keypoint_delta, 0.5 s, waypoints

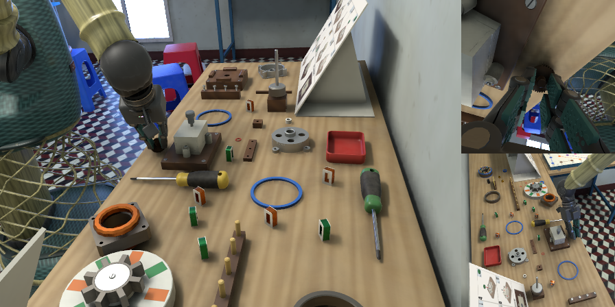R -199 387 759, -2 86 51, -100 -1 -2, 18. Camera 423, -4 51 86, 100 8 0

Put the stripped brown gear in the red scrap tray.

R500490499483499501518500501
